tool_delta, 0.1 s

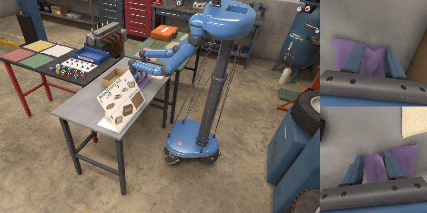R -100 1072 1827, 5 100 -2, 91 -6 -41, 46. L -182 1073 1620, 3 100 -8, -91 6 41, 46. Base. Camera 1093, 4 62 78, 100 -6 0

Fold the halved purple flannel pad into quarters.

R499509500503500500474 L500499499498497500500 B500500500
